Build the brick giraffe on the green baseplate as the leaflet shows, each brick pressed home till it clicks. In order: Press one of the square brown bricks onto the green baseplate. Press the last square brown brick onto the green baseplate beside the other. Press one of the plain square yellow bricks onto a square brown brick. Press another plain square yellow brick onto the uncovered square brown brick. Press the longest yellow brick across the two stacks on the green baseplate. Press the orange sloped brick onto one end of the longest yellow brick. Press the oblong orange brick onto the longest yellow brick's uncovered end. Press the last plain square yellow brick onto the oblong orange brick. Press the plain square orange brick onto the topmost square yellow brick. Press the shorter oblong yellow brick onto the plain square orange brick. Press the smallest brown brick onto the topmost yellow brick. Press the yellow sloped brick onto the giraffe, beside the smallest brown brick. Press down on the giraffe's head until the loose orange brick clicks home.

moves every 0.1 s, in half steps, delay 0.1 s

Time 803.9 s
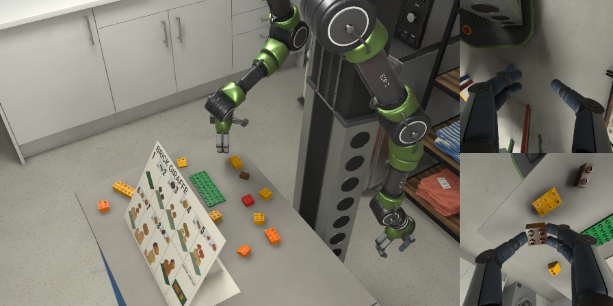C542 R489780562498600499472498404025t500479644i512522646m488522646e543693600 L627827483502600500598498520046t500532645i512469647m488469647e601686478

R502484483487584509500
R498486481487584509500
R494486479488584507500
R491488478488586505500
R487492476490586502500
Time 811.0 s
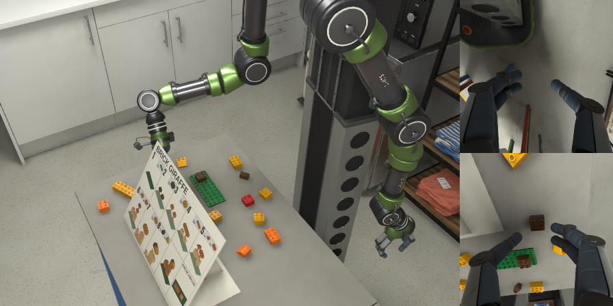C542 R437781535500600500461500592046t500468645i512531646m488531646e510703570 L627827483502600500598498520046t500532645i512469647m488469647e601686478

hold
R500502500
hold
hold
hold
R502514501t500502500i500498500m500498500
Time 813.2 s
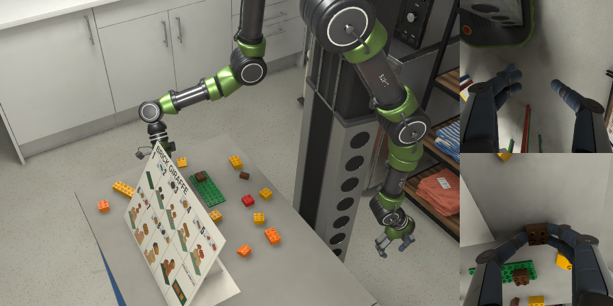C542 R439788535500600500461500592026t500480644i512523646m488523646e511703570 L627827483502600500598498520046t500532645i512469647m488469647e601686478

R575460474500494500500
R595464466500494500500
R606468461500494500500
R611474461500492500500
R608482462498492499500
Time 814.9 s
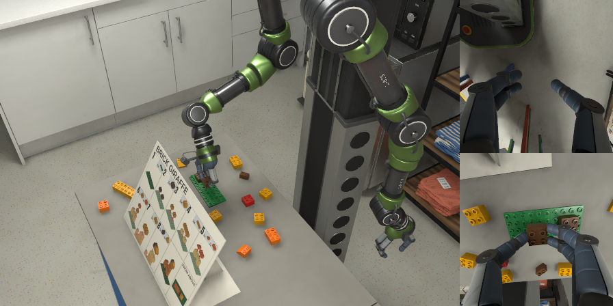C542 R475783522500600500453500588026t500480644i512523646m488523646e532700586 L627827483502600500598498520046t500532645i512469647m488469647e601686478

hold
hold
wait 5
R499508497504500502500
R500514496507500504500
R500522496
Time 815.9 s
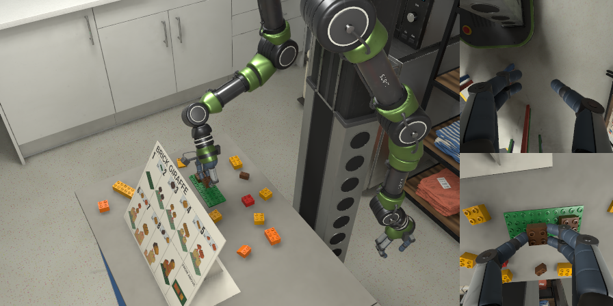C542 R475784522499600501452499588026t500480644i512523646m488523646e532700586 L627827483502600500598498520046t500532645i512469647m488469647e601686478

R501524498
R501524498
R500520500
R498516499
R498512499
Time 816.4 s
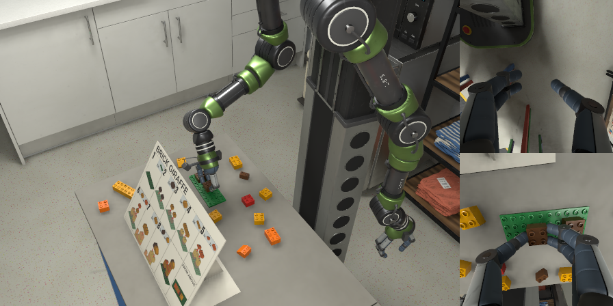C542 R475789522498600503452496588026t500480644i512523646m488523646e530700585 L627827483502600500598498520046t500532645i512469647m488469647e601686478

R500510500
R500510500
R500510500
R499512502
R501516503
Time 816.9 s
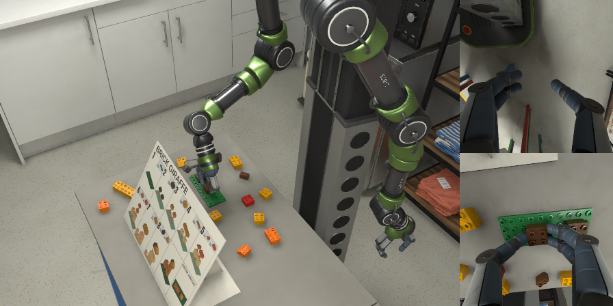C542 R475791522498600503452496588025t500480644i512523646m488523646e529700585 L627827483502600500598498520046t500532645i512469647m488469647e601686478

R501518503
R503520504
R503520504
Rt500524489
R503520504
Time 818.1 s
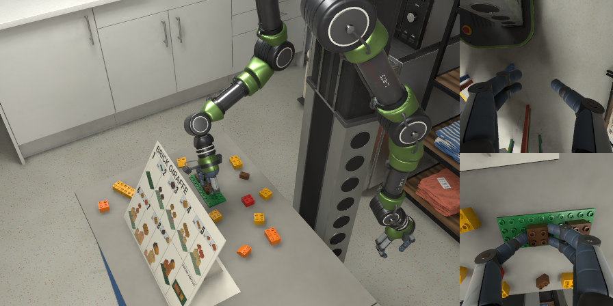C542 R476792521498600503452496588030t500479643i512526646m488526646e529701585 L627827483502600500598498520046t500532645i512469647m488469647e601686478

R500494500500500500500t500496500i500504500m500504500
R500478500t500491502i500506501m500506501
R504460500t500492502i500504501m500504501
R528450498500494500500t500493502
R558450495498490499500
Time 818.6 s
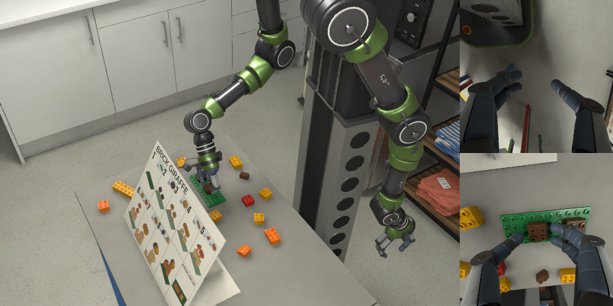C542 R477786521498600503452496587044t500470645i512531647m488531646e531700587 L627827483502600500598498520046t500532645i512469647m488469647e601686478

R593458492499486497500
R614466489497486496500
R626476488497486496500
R626482488496488498500
R619490489496490498500
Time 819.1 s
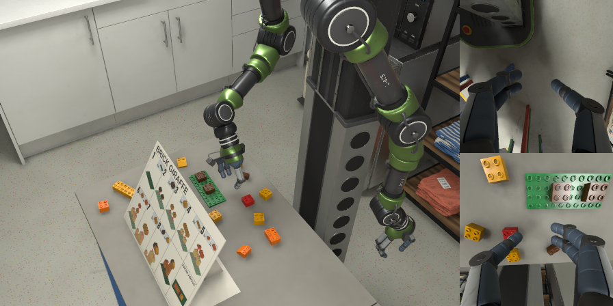C542 R500779519498600502443498582046t500468646i512531647m488531647e530695604 L627827483502600500598498520046t500532645i512469647m488469647e601686478

R610496489497490496500
R597504489497490496500
R583510490499490497500
R562518492499490497500
R540524495499492497500
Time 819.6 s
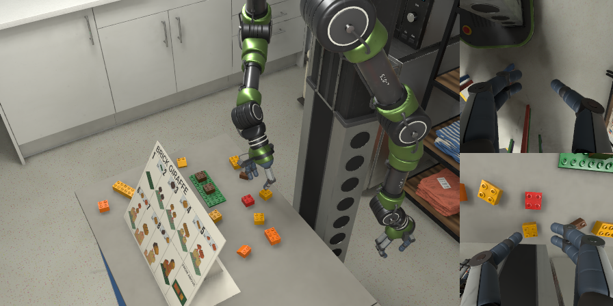C542 R520780517499600501437499578046t500468646i512531647m488531647e514694611 L627827483502600500598498520046t500532645i512469647m488469647e601686478

R519522498
R507512499
hold
hold
hold
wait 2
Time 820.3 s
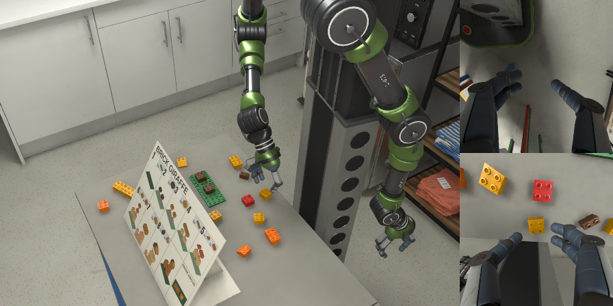C542 R523783517500600500436500576046t500468646i512531647m488531647e512695610 L627827483502600500598498520046t500532645i512469647m488469647e601686478

R500514500t500502500i500498500m500498500
R499528502t500507498i500495499m500495499
R499542502t500503500i500498500m500498500
R499546502t500507498i500494499m500494499
R500542500t500498501i500501501m500501501
R500534500t500502501i500497501m500497501
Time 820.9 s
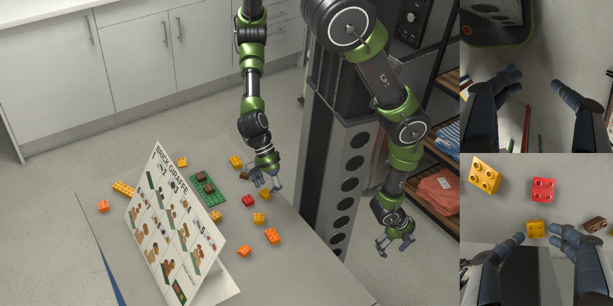C542 R523789517500600500436500576035t500474644i512527646m488526646e512696607 L627827483502600500598498520046t500532645i512469647m488469647e601686478

R500522500t500503501i500496500m500496500
Rm500495500
R498504499t500505500i500494500m500494500
R498502499t500502500i500495500m500495500
Rt500505499i500497499m500496499
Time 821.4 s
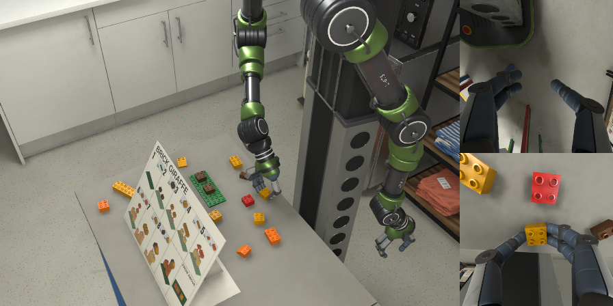C542 R523793517500600500436500576029t500477646i512522647m488522647e512696606 L627827483502600500598498520046t500532645i512469647m488469647e601686478

R500498500t500515494i500490496m500489496
R500490500t500524489i500483493m500482493
R496480500t500524489i500482493m500482493
R482470505500502500500t500525489i500480493m500479492
R465464512500506500500i500479492
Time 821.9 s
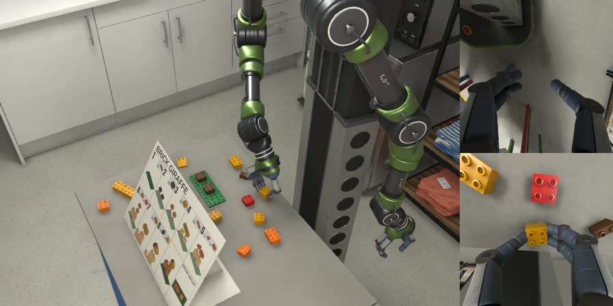C542 R522790517500600500436500577026t500480644i512522646m488522647e512696607 L627827483502600500598498520046t500532645i512469647m488469647e601686478

R444462519500508500500m500478491
R428464525500510500500
R418468527500508500500
R414470529500508500500
R410472529500508500500
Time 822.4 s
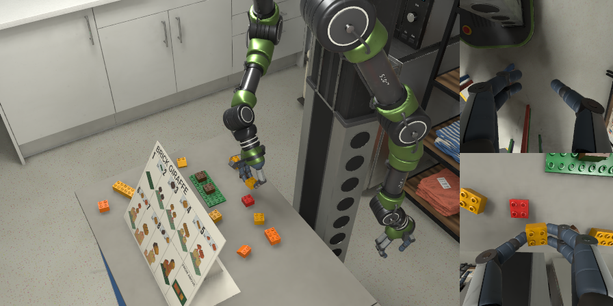C542 R506782523500600500441500581025t500480644i512522646m488522646e528693609 L627827483502600500598498520046t500532645i512469647m488469647e601686478

R406474532500508500500
R399476533499508502500
R394478535501508503500
R386480537502510501500
R380482539502510501500
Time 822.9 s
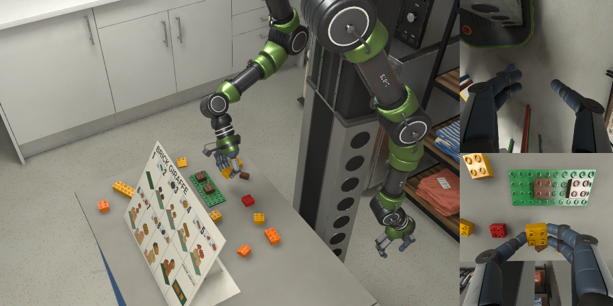C542 R487778529500600499445501584025t500480644i512522646m488522646e542695593 L627827483502600500598498520046t500532645i512469647m488469647e601686478

R388488538502510501500
R401496534502510501500
R430510526502510501500
R454522516
R479520507502504501500
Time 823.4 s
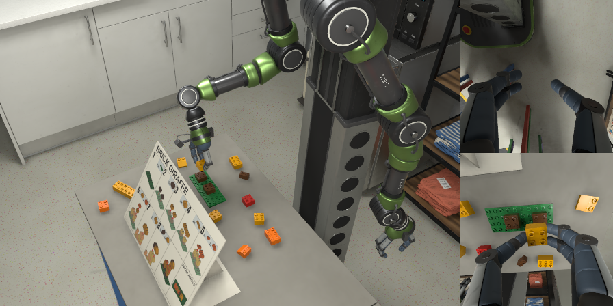C542 R468778536500600499451501587025t500480644i512522646m488522646e538699580 L627827483502600500598498520046t500532645i512469647m488469647e601686478

R492512503
hold
hold
hold
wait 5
R501508498504500502500
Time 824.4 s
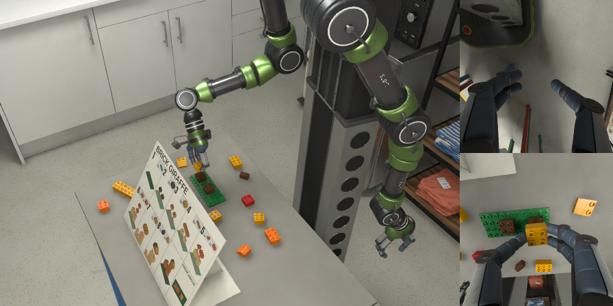C542 R468779536500600500452500588025t500480644i512522646m488522646e537699579 L627827483502600500598498520046t500532645i512469647m488469647e601686478

R504516497507502504500
R504522497
R503524499
R500524500
R498520499
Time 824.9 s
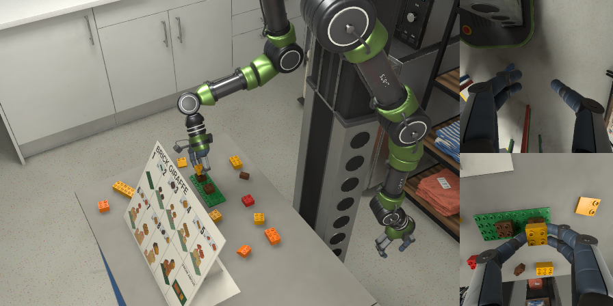C542 R468783536498600503453496588025t500480644i512522646m488522646e536700580 L627827483502600500598498520046t500532645i512469647m488469647e601686478

R498516499
R498512499
R500510500
R500510500
R500510500
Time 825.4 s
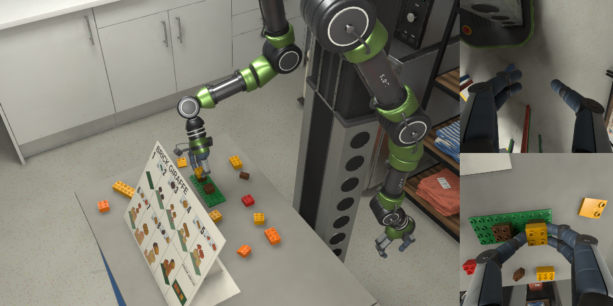C542 R468786536498600503453497588025t500479644i512522646m488522646e535700580 L627827483502600500598498520046t500532645i512469647m488469647e601686478

R501512503
R501516503
R503520504
R503524504
R503528504
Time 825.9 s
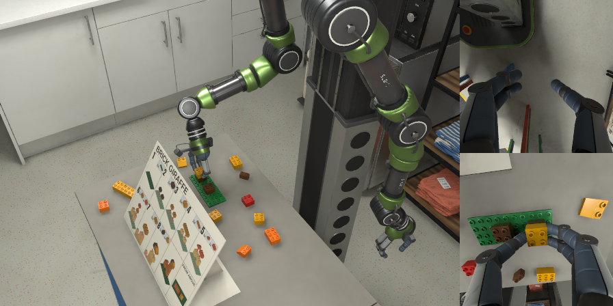C542 R468786536497600503453496588025t500480644i512522645m488522645e535700580 L627827483502600500598498520046t500532645i512469647m488469647e601686478

R505528504t500525489m500479493
hold
hold
R503518504
R501510503
R500504500
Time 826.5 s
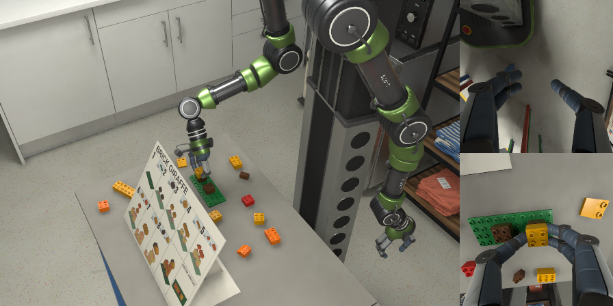C542 R468786536497600503453496588025t500480643i512522645m488522645e535700580 L627828483502600500598498520046t500532645i512469647m488469647e601686478

R500498500
R500494500
R500490500
hold
hold
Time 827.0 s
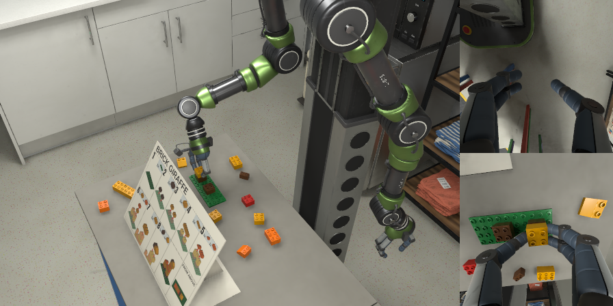C542 R468785535498600503453497588025t500480643i512523646m488523646e536700580 L627827483502600500598498520046t500532645i512469647m488469647e602686478

hold
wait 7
R497500501503500499500
R497502501
R497504501
R500506500
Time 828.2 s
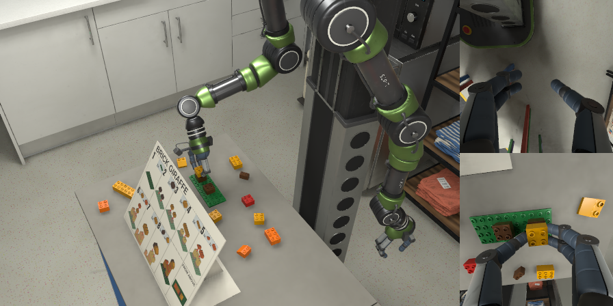C542 R468785536498600504453496588025t500480643i512523646m488523646e535700580 L627827483502600500598498520046t500532645i512469647m488469647e601686478

R500508500
R500508500
R500508500
R500508500
R500512500
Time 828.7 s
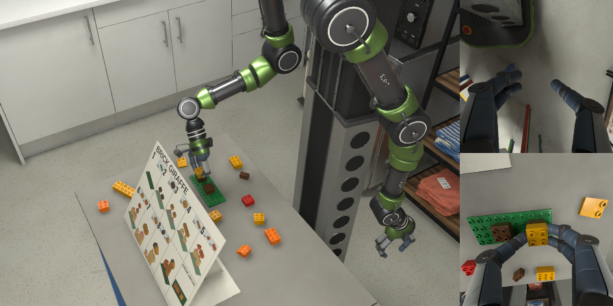C542 R468786536498600504453496588025t500480643i512523646m488523646e535700580 L627827483502600500598498520046t500532645i512469647m488469647e601686478

R502516501
R502520501
R504520502
R503520504
R503522504
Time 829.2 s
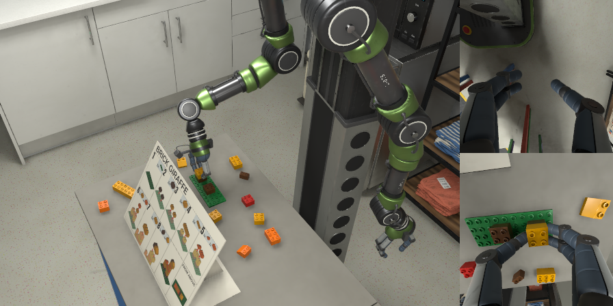C542 R468788536498600504453496588025t500481643i512523646m488523646e535700580 L627827483502600500598498520046t500532645i512469647m488469647e601686478

hold
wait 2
R501514503t500512496i500489497m500488497
R502510501t500501500i500499500m500499500
R500506500t500499500i500501500m500501500
R500502500t500497500i500502500m500502500
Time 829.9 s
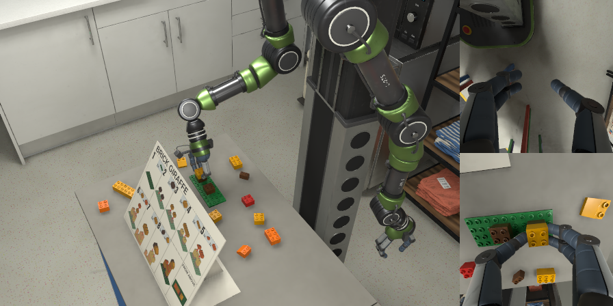C542 R468788536498600504453495588028t500479643i512525646m488525646e534700580 L627827483502600500598498520046t500532645i512469647m488469647e601686478

R498496499t500497500i500503500m500503500
R498492499t500493501i500506500m500505500
R498480499t500492501m500505500
R502466496t500493501
R506456478498496499500t500495501
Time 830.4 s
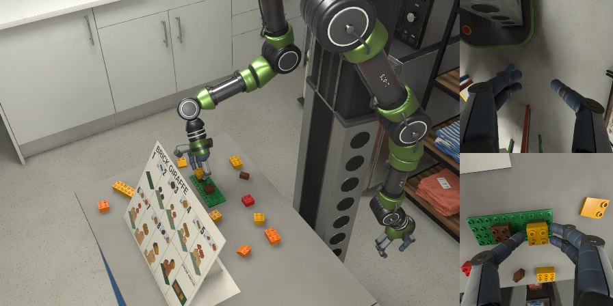C542 R468784535498600504453496588043t500470644i512531646m488530646e535700581 L627827483502600500598498520046t500532645i512469647m488469647e601686478

R512454457498492499500
R520462427496490498500i500500501
R527472404496490498500
R532484389496490498500
R534492381496490498500
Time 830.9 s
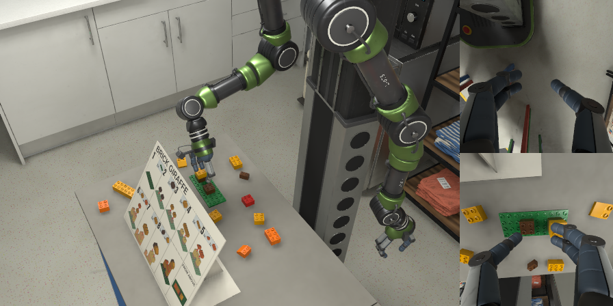C542 R474777518499600502447497585046t500468645i512531647m488531646e530700585 L627827483502600500598498520046t500532645i512469647m488469647e601686478

R534500381496490498500
R533506387496490498500
R529512401496492498500
R524518416496492498500
R516524441496494498500
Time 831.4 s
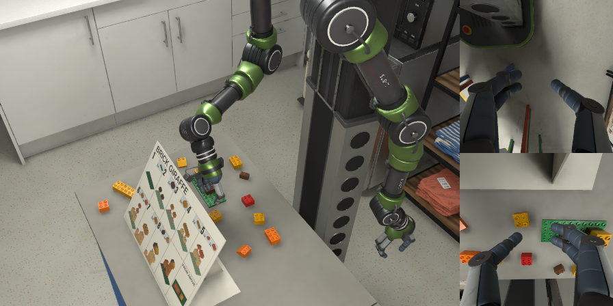C542 R480779498499600501442499581046t500468645i512531647m488531646e518703580 L627827483502600500598498520046t500532645i512469647m488469647e601686478

R509528464498494499500
R503522484
R502512496498498499500
hold
hold
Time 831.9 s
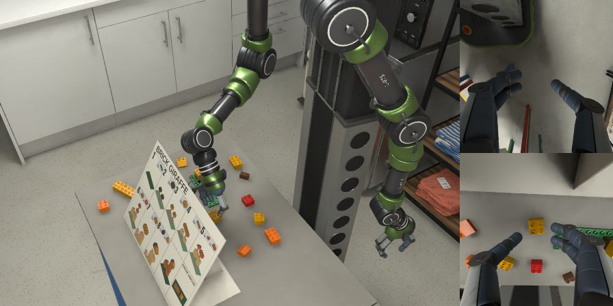C542 R481783493500600500439500580046t500468645i512531647m488531646e515703576 L627827483502600500598498520046t500532645i512469647m488469647e601686478

hold
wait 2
R500514500t500501500i500498499m500499500
R501528503t500507499i500494499m500495500
R501542503500498500500t500502500i500498500m500499500
R501546503t500508498i500493499m500494499
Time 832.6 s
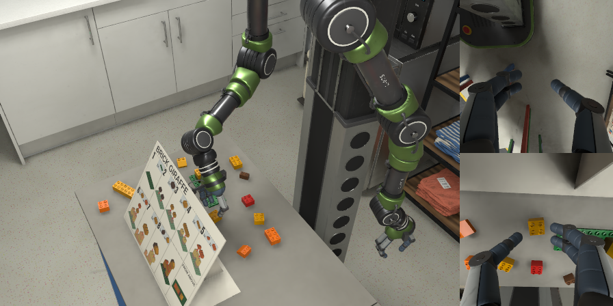C542 R481786493500600500439500579039t500472645i512527646m488528646e515703576 L627827483502600500598498520046t500532645i512469647m488469647e601686478

R499542502t500498501i500501501m500500501
R501534503t500502501i500497500m500497500
R500522500t500502502i500496501m500496501
Ri500495500
R498506499t500505500i500495500m500495500
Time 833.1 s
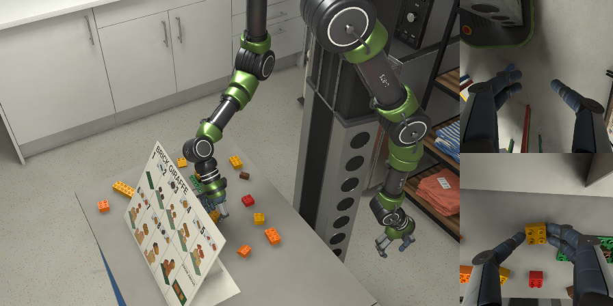C542 R481793493500600500439500579033t500475646i512524647m488525647e514703574 L627827483502600500598498520046t500532645i512469647m488469647e601686478

Rt500506500i500495500m500495500
Rt500506498i500496499m500496499
R499498502t500516494i500488496m500489496
R499490502t500524489i500482493m500482493
R498480504t500522490
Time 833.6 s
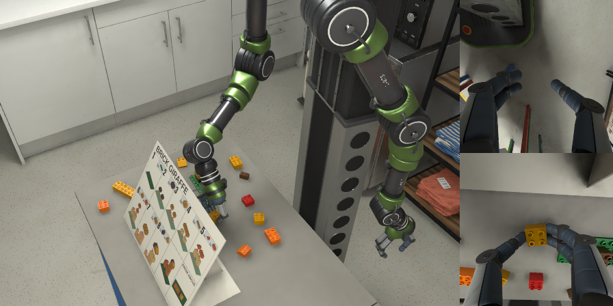C542 R481792493500600500439500579026t500479645i512522647m488522646e514703574 L627827483502600500598498520046t500532645i512469647m488469647e601686478

R497466512500504500500t500522491i500481493m500482494
R495456529500506500500i500480493m500481493
R490446553501510498500t500522491m500480493
R484444574500512500500i500479492
R481446593500514500500
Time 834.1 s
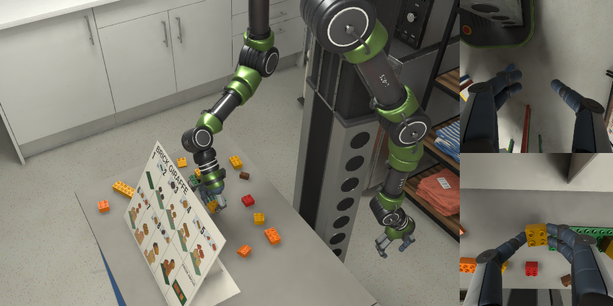C542 R480783500500600500443500582026t500479645i512521647m488522646e519702581 L627827483502600500598498520046t500532645i512469647m488469647e601686478

R478452603500514500500
R480464599502514501500
R481478589502512501500
R485502562502510501500
R491518536
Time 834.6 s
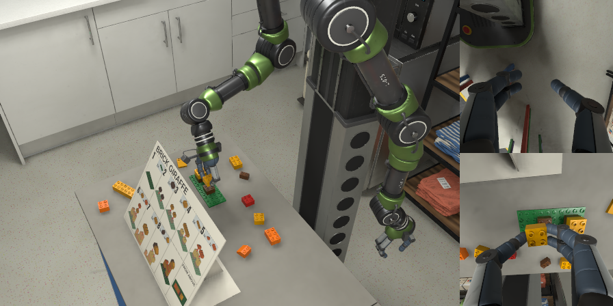C542 R476777520500600499451501587026t500479645i512521647m488522646e533699587 L627827483502600500598498520046t500532645i512469647m488469647e601686478

R495522515503504499500
hold
R497504501
hold
hold
hold
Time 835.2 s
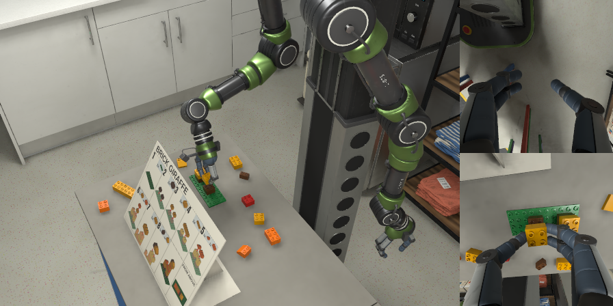C542 R475779522500600500452500588026t500479645i512521647m488522646e533699586 L627827483502600500598498520046t500532645i512469647m488469647e601686478

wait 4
R499508497503502504500
R499514497504504506500
R501522498504504506500
R501524498
R500524500
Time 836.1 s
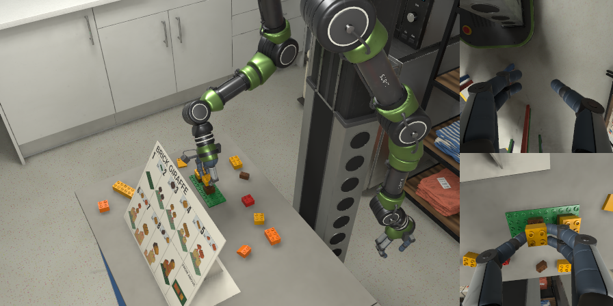C542 R475782522497600502454497589026t500479645i512521647m488522646e532699587 L627827483502600500598498520046t500532645i512469647m488469647e601686478

R498520499
R500518500
R498514499
R500510500
R500508500
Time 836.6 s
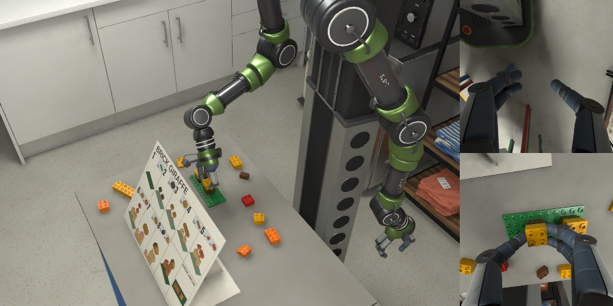C542 R475786522497600502454497589026t500479645i512521647m488522646e531700587 L627827483502600500598498520046t500532645i512469647m488469647e601686478

R501508503
R501512503
R501514503
R501518503
R503520504
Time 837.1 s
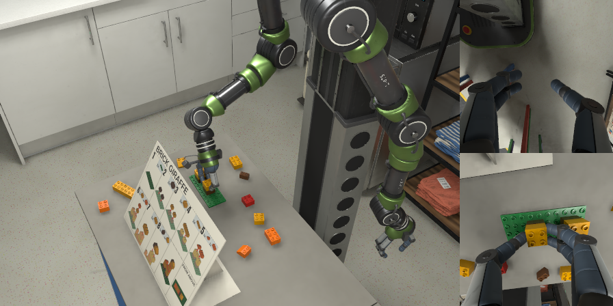C542 R475787522497600502454497589026t500479645i512521646m488522646e531700586 L627827483502600500598498520046t500532645i512469647m488469647e601686478

R505520504
R505520504t500524490i500480493
hold
Rt500524489i500479493m500479493
Rt500525489
Ri500478492m500478492
Rt500525489
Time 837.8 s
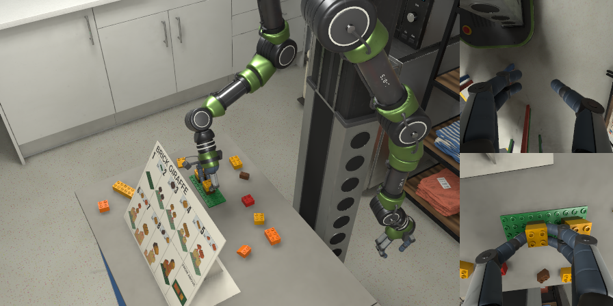C542 R475787521496600502454496589026t500480644i512522646m488522646e531700586 L627827483502600500598498520046t500532645i512469647m488469647e601686478

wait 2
R503514504t500513495i500488497m500489497
R501508503t500499500i500499500m500499500
R500504500t500499500i500501500m500501500
R498500499t500498500i500502500m500502500
Rt500497500i500503500m500503500
R498492499t500493500i500507500m500507500
R500478500t500492501i500507500
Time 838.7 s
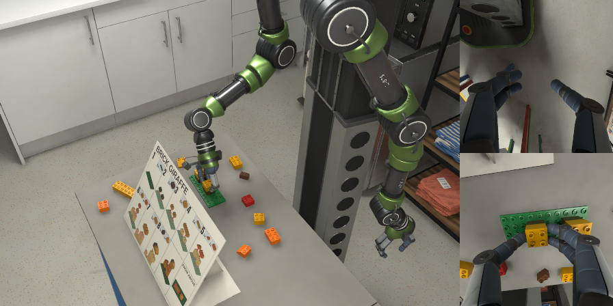C542 R475787521497600502454497589035t500475644i512526646m488526646e531700586 L627827483502600500598498520046t500532645i512469647m488469647e601686478

R500464504500502500500
R507460526500514500500
R507462550500528500500
R477468565498548499500
R435474560498560499500
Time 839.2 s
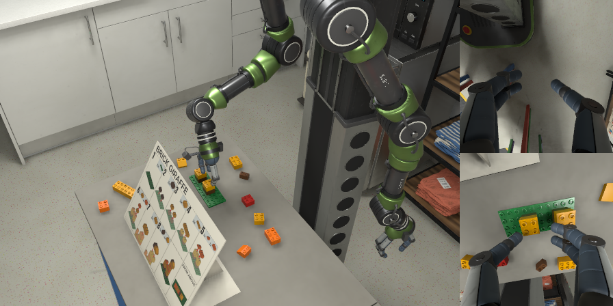C542 R476780528498600502467497594046t500469645i512531647m488531646e539697589 L627827483502600500598498520046t500532645i512469647m488469647e601686478

R397482541498562499500
R379488521501558498500
R367494504501552498500t500499500
R365498494500548500500
R366500488499544502500
